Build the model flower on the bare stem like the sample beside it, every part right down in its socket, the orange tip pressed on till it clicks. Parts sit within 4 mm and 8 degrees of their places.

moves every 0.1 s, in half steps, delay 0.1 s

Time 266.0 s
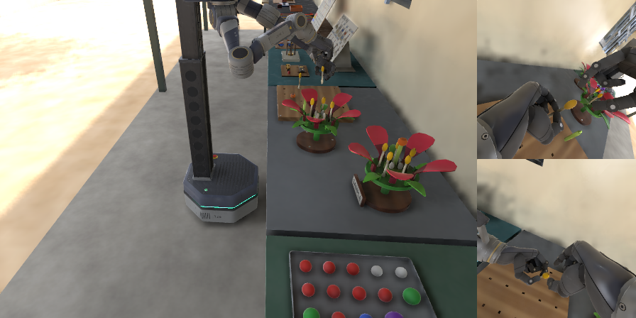C535 R596612594517594529598485490017t515525624i515570626m506544575r491541566l479539560e503593535 L599631598453534419413493548000t518463606i519447608m506455564r490458557l478459552e536574645

R503526511
R502522510
R500518508e502504504
R500510506
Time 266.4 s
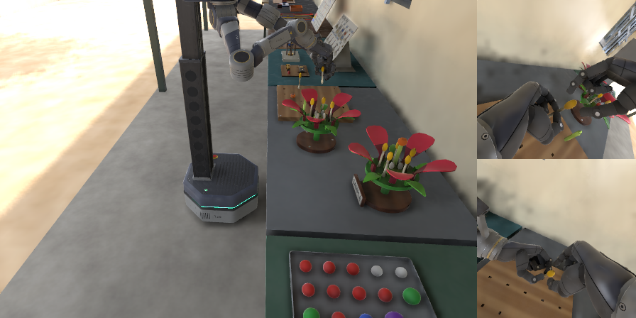C535 R597617596517594529598485490017t515525624i515570626m506544575r491541566l479539560e503596536 L599631598453534419413493548000t518463606i519447608m506455564r490458557l478459552e536574645

R499506504
hold
hold
hold
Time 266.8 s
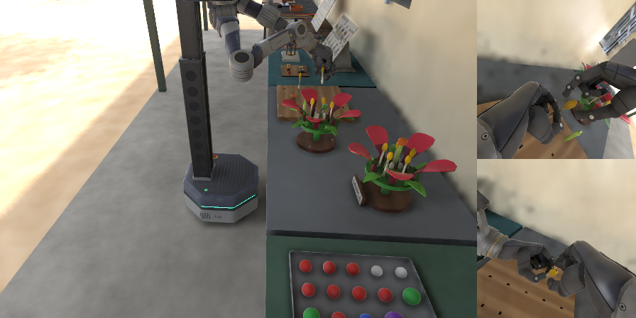C535 R598619596517594529598485490017t515525624i515570626m506544575r491541566l479539560e503596536 L599631598453534419413493548000t518463606i519447608m506455564r490458557l478459552e536574645

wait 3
R500502503t500504501i500495500
R500504503
R500504503t500504500i500495500
Rt500506500i500494500
Rt500506500i501494500
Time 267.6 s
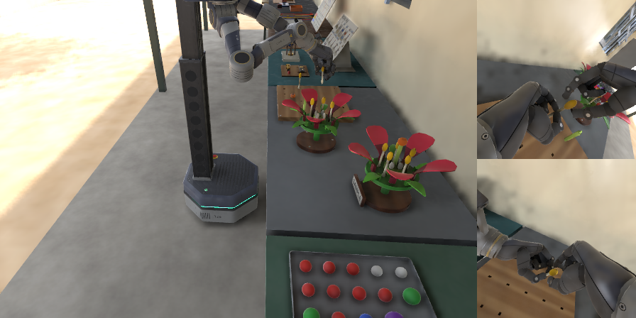C535 R598620596517594529598485490010t515530625i515565626m506543575r491541566l479539560e503597537 L599631598453534419413493548000t518463606i519447608m506455564r490458557l478459552e536574645

Rt500505500i501494500
Rt500506500i501494500
Rt500504498i500496498
Rt501508497i501492497m500500498r499500498l500500498
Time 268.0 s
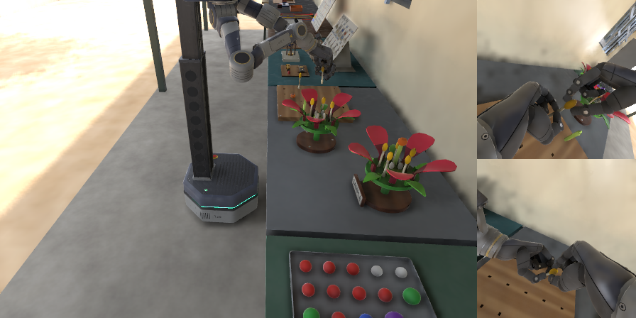C535 R598620596517594529598485490003t515534625i516560627m506543575r491541566l479539560e503597537 L599631598453534419413493548000t518463606i519447608m506455564r490458557l478459552e536574645

Rt501512495i502488495m500500497r499500497l501500497
Ri502488496m500500497
Rm500500497r500500497l501501497
Ri501488496m500500497r500500497
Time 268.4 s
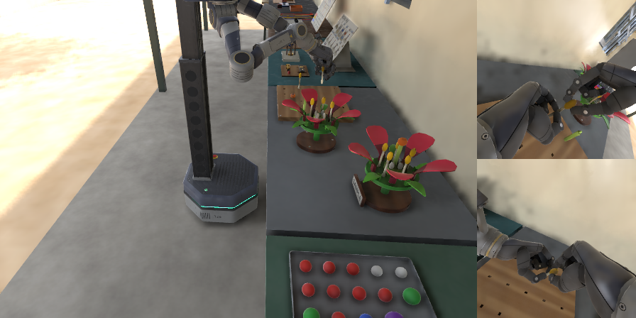C535 R598620596517594529598485490002t515535624i517559626m506544572r490541564l479539557e503597537 L599631598453534419413493548000t518463606i519447608m506455564r490458557l478459552e536574645

Ri501487496m500500497l500500498
Rm500500497r500500497l500500498
hold
Rm500500497r500501497l500501498 Lt501497499i500503498
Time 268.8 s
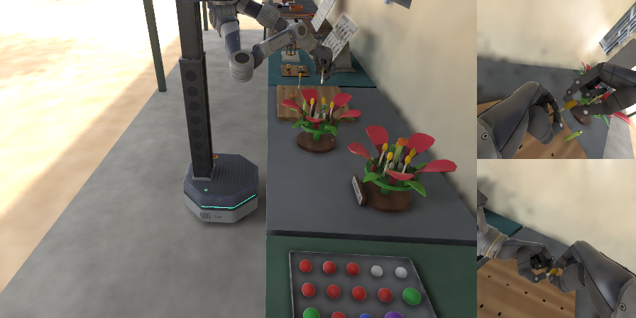C535 R598620596517594529598485490002t515535624i516559626m506544568r490540560l479540554e503597537 L599631598453534419413493548000t518463606i519447608m506455564r490458557l478459552e536574645

L499498504t500499500i500501500
Rm500500497r500501498l500501498 Lt500501500i500499500
Lt500502500i500498500
Rm500501498r500501498l500501499 Lt500503500i500496500
Lt500505500i500495500
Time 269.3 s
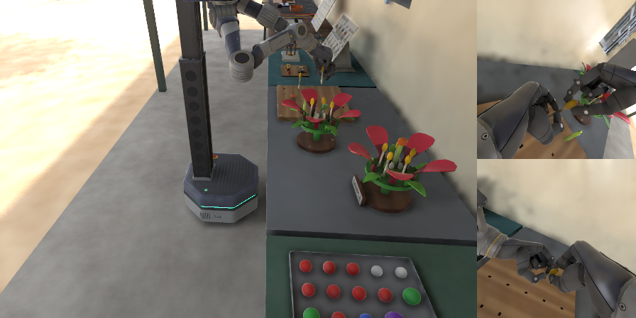C535 R598620596517594529598485490002t515535624i516559626m506544564r490541557l478541551e503597537 L599631598453534419413493548000t518465606i519446608m506455564r490458557l478459552e536574645

Lt500508501i499490500m500501504r500501504l500501502
Lt500505500m500501507l501503503
Li499494500m500501507l501502504
Li499498500m500500505r500500502l501502503
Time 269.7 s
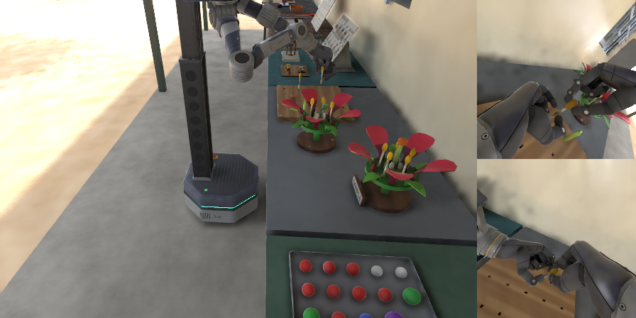C535 R598620596517594529598485490002t515535624i516559626m506545563r490542556l478542551e503597537 L599631598453534419413493548010t518472607i518437608m506457568r490459560l478460554e536574645

Lm500500503r500500502l500500502
Lr500500502l500500502
Lm500500501r500500502
Lr500500502l501500502
L499498504r500500502
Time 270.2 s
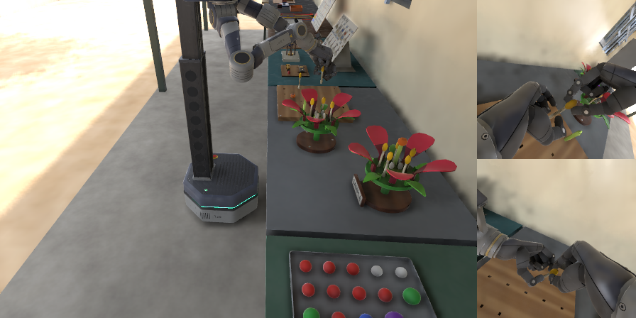C535 R598620596517594529598485490002t515535624i516559626m506545563r490542556l478542551e503597537 L599631598453534419413493548011t518472607i517435608m506457574r490459564l478461558e536574645

L502496507t499500500
L506494514r500501501
L512488528
L520482540
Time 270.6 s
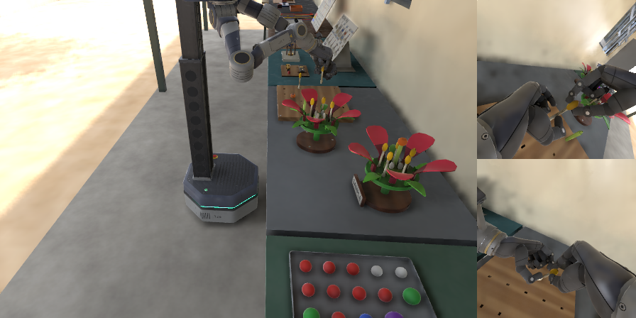C535 R598620596517594529598485490002t515535624i516559626m506545563r490542556l478542551e503597537 L601630600453534419413493548011t517472607i517435608m506457574r490459566l479461559e537574645

L524480547
L524480544
L517486532e522490518
L506492517e516492512
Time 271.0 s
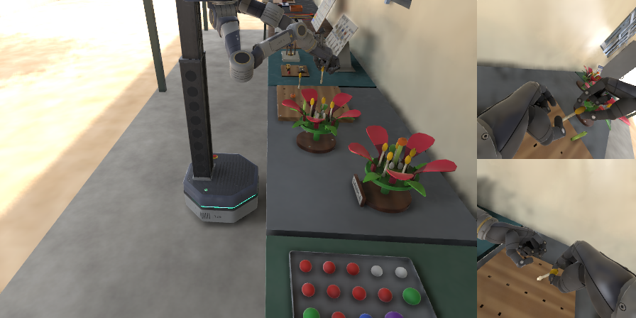C535 R598620597517594529598485490002t515535624i516559626m506545563r490542556l478542551e503597537 L606626609453534419412493548011t517472607i517435608m506457574r490460566l479461559e541573649

L500494508e506498505
Le503502503
hold
hold
R496488496497500500500 L497498509501498499500
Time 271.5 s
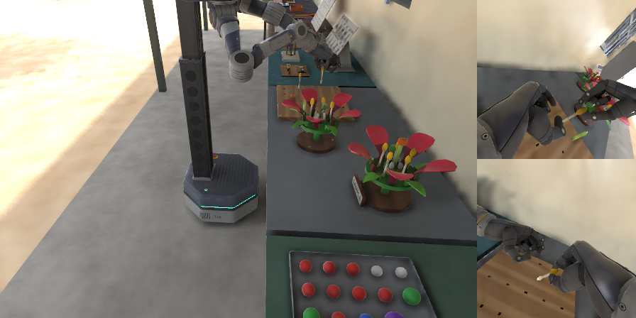C535 R598620596517594529598485490002t515535624i516559626m506545563r490542556l478542551e503597537 L607626610453534419413493548011t517472607i517435608m506457574r490460566l479461559e543572650

R492476485 L494494519504498498500
R484450458496500502500 L483488544511498497500
R475428430492498503500 L474484572517496494500
R467412406490498505500e459434468 L468478599524492489500
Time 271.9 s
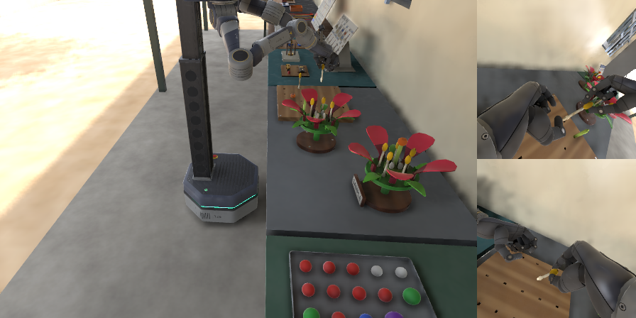C535 R597615592517595527598485490002t515535624i516559626m506545563r490542556l478542551e501593534 L605625615454538420412492546011t517472607i517435608m506457574r490460566l479461559e541570648

R462410394489498506500e451434471 L465474615529492489500e484476485
R462422391487498505500e448448479 L462472623532494489500e488480492
R463440390487496505500e453466489 L462472626532494489500e496492493
R463466390489496506500e456480495 L462474626532492489500e499500499
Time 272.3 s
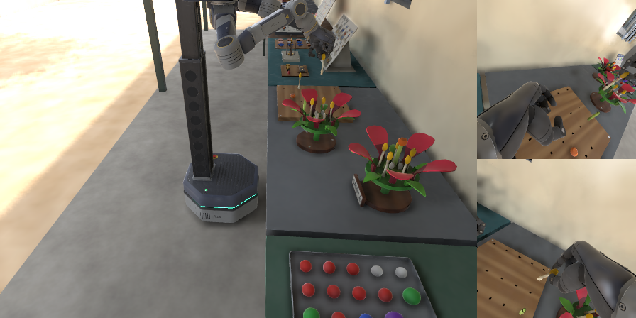C535 R589597569513597519599488493002t515535624i516559626m506545563r490542556l478542551e491580528 L598621638463558427408490539011t517472607i517435608m506457574r490460566l479461559e537565645

R463486390489498506500e456488497 L462474626532492489500e507504504
R463496390487498505500e462496500 L462474626532494489500e515510511
R463500390487498505500e469498501 L462474626532494489500e523496516
R462508391487498505500e473500502 L462476626532492489500e531460523
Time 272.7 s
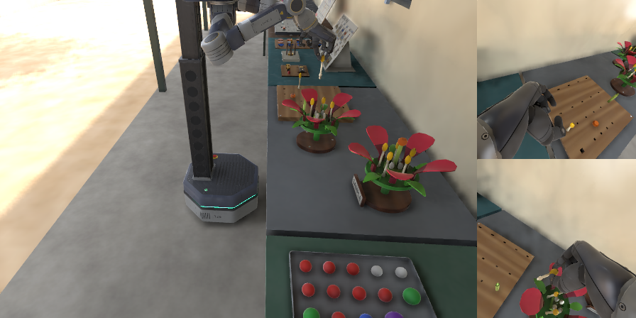C535 R580592540509599510600492497002t515535624i516559626m506545563r490542556l478542551e479577528 L590615669474579444405490529011t517472607i517435608m506457574r490460566l479461559e539565646

R464520392487498505500e477504504 L461476625532492489500e534434534
R467544404487498505500e482518505 L461476625532492489500e535444536
R470566420490498505500e485530508 L461476625532492489500e537460540
R481578450493498502500e488538510 L462476626534492490500e540480542
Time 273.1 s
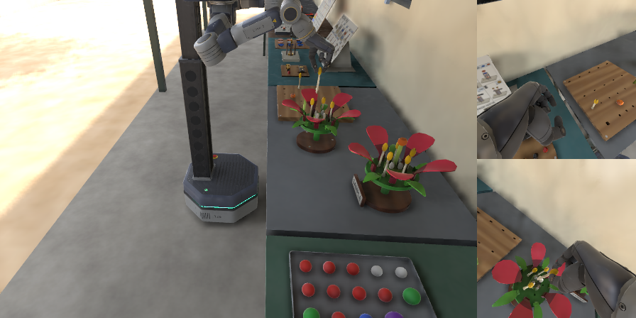C535 R574598519506600503600494498002t515535624i516559626m506545563r490542556l478542551e475579528 L583611692484590460403492521011t517472607i517435608m506457574r490460566l479461559e544555651

R491584475e491544513 L462478626534492490500e539474550
R496578493497500500500e495544514 L461478625532494489500e542476555
R497566503e496536513 L462478620531494490500e543490556
R499542504 L468482604528492490500e536502552
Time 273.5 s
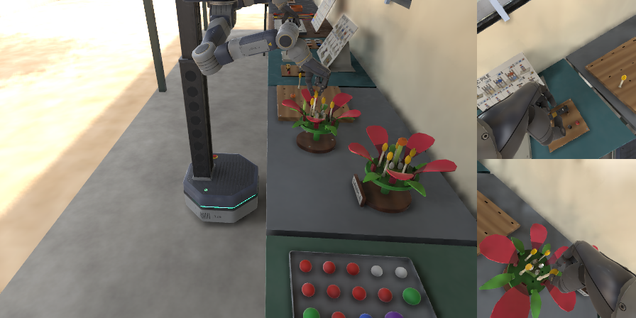C535 R572615511505600500600495499002t515535624i516559626m506545563r490542556l478542551e472588531 L575606720494598482401496514011t517472607i517435608m506457574r490460566l479461559e553550662

R497520503 L475486583522494494500
L482490554515496495500
R499500501 L490496526
L496498510503500500500
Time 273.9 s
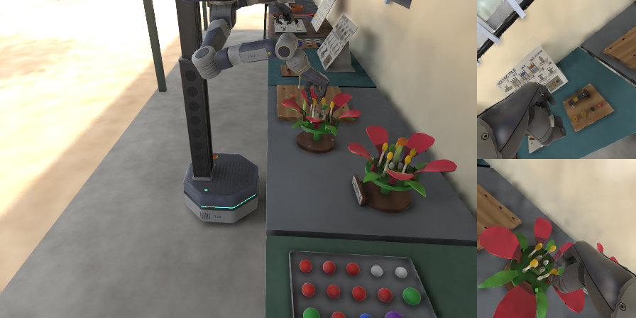C535 R571622512504600499600496499002t515535624i516559626m506545563r490542556l478542551e472592533 L570603738500600498400500509011t517472607i517435608m506457574r490460566l479461559e560550673

hold
L497500503
hold
hold
hold
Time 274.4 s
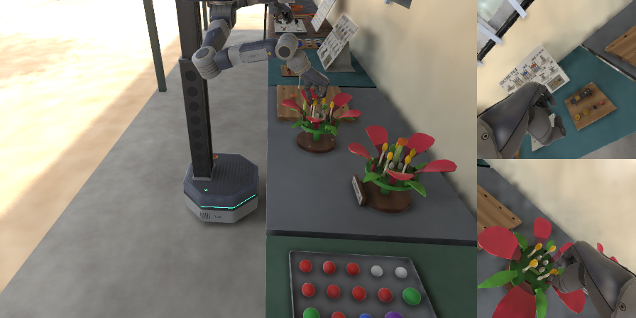C535 R572622512505600499600495499002t515535624i516559626m506545563r490542556l478542551e472591533 L570603740500600500400500509011t517472607i517435608m506457574r490460566l479461559e560550673

hold
L499502501
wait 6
R497502503
R494504503
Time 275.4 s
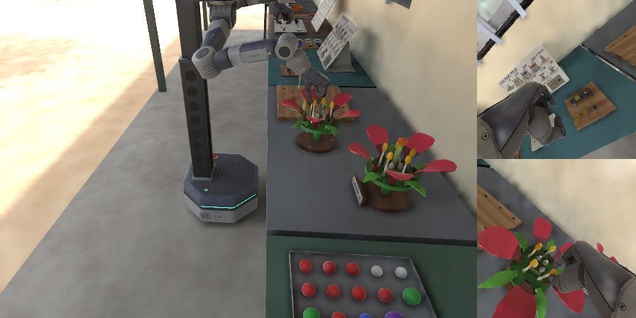C535 R572622512505600499600495499002t515535624i516559626m506545563r490542556l478542551e472591533 L570603739500600500400500509011t517472607i517435608m506457574r490460566l479461559e560551673

R496506502
R499506501
R499506501500496500500
R499504501500494500500
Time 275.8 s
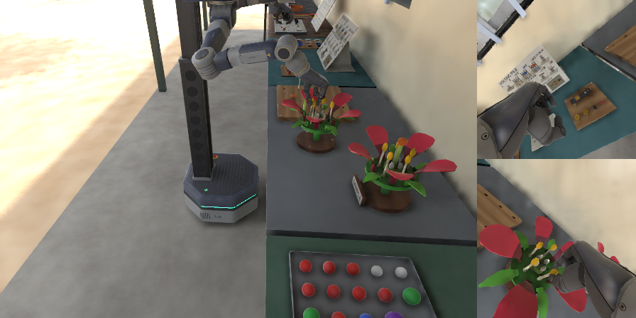C535 R571623512505600499600495499002t515535624i516559626m506545563r490542556l478542551e472592533 L570603739500600500400500509011t517472607i517435608m506457574r490460566l479461559e560551673

R499502501500496500500
hold
hold
hold
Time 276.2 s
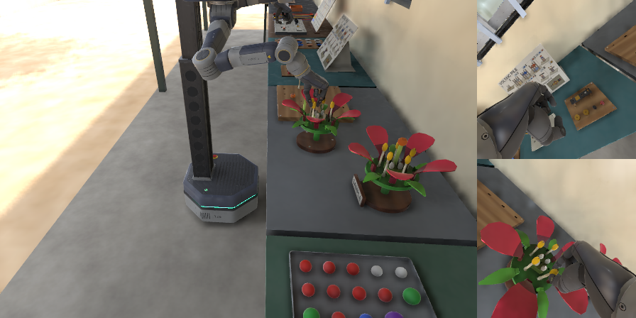C535 R571624511504600500600496502002t515535624i516559626m506545563r490542556l478542551e472593533 L570603739500600500400500509011t517472607i517435608m506457574r490460566l479461559e560551673

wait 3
R499504501
R500510503
R499512504
R497508503
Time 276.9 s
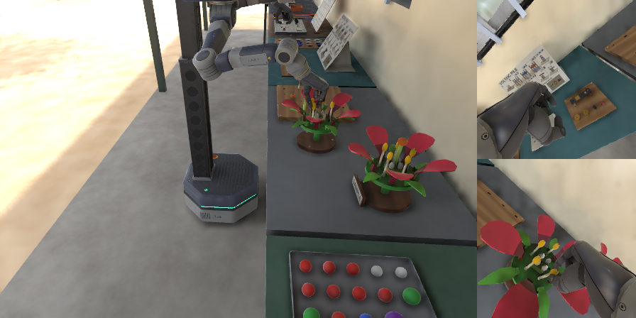C535 R571627512504600500600496502002t515535624i516559626m506545563r490542556l478542551e472594534 L570603739500600500400500509011t517472607i517435608m506457574r490460566l479461559e560551673

R499504501
Rt500510497i502487495m500500499r500501500
R499500501499500501500
hold
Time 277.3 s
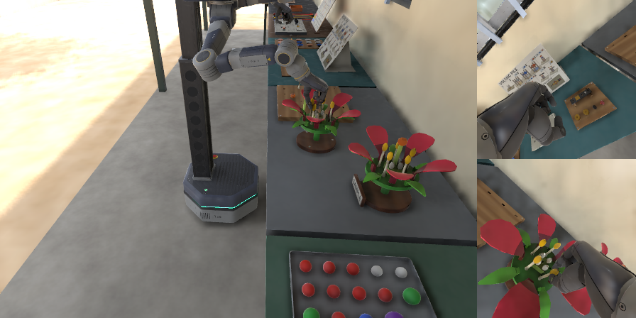C535 R571627511504600499600496502003t515534624i516558625m506545563r490543556l478542551e472594534 L570603740500600500400500509011t517472607i517435608m506457574r490460566l479461559e560551673

hold
R497500503
hold
hold
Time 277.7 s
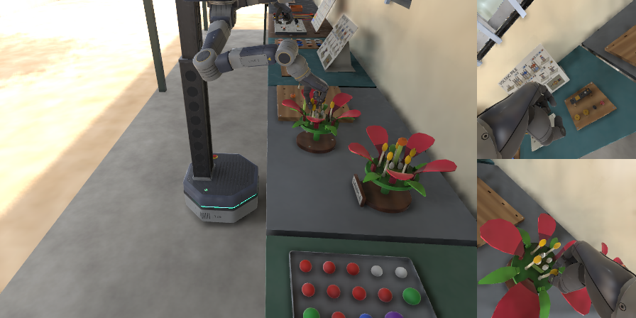C535 R571627512504600499600496502003t515534624i516558625m506545563r490543556l478542551e472594534 L570603739500600500400500509011t517472607i517435608m506457574r490460566l479461559e560551673

hold
Rt501506499i501494498
Rt501500500i500500501
R499498501t500499500i500501500
Rt500497500i500502500
